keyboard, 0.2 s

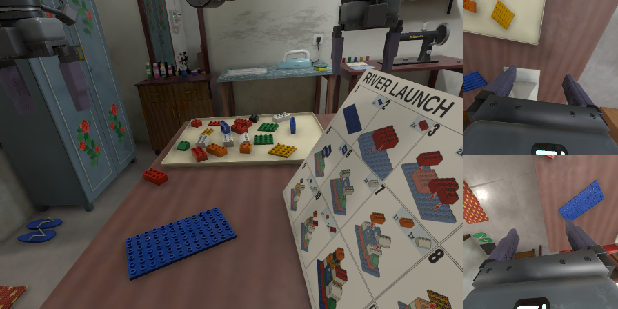R -306 88 417, 0 100 0, 99 0 -11, 94. L 272 101 577, 0 100 0, 99 0 -11, 94. Base. Camera 351, -4 45 89, 100 9 0

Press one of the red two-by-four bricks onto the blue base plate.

-
